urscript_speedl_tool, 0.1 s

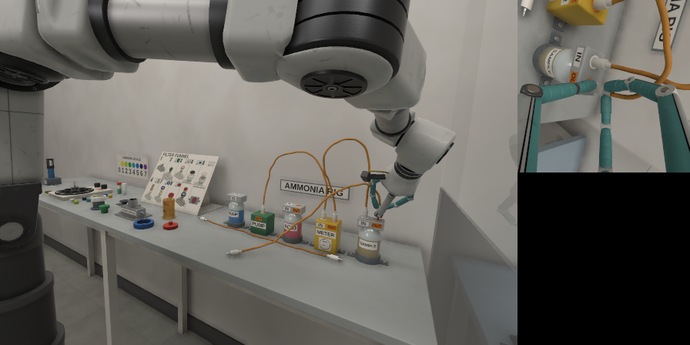R 363 192 687, 13 66 74, 56 -66 50, 12, tips 0 -18 199, 10 1 196, -6 7 196. Base. Camera 358, 0 14 99, 100 -3 0

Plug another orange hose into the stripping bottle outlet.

speedl(in_tool([-0.026, -0.033, 0.016, 0.00, 0.00, 0.00]), a=5)
rq_move(255)
set_thumb([0.000, 0.000, 0.000])
set_index([0.000, 0.000, 0.000])
set_middle([0.000, 0.000, 0.000])
set_base([0.000, 0.000, 0.00])
